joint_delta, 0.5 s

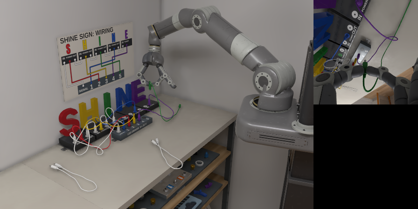R joints 31 59 -7 54 -7 97 101, 661 -317 192, -1 34 -94, -99 -14 -4, 4, tips 0 -16 159, 30 121 160, 0 11 162, -30 123 158. Torso joints 875. Base. Camera 57 1248 804, 31 -86 -40, -94 -34 -1

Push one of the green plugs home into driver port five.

R514688533325566586552496t500526480i500505495m500462466r500503497 B500500500
